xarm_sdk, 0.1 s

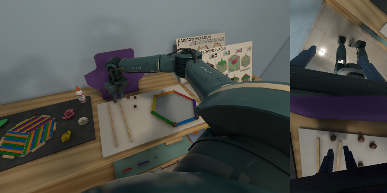R 569 -275 60, 13 0 -99, -3 -100 0, 26. L 275 220 331, 0 0 -100, 0 -100 0, 110. Base. Head -41 42. Camera 92 -55 524, 56 -49 -67, -66 -75 0
right.set_servo_cartesian([568.6, -274.8, 60.3, -179.8, -7.3, -1.9])
right.set_gripper_position(199)
left.set_servo_cartesian([275.2, 219.7, 331.5, 180.0, 0.0, 0.0])
left.set_gripper_position(850)
base.move(0.0, 0.0, 0.0)
head.move(-41.3, 42.2)

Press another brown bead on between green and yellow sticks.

right.set_servo_cartesian([594.7, -266.0, 47.3, -179.7, -8.7, -1.4])
left.set_servo_cartesian([275.2, 219.6, 331.5, 179.9, 0.0, 0.0])
base.move(-0.1, -0.1, 0.0)
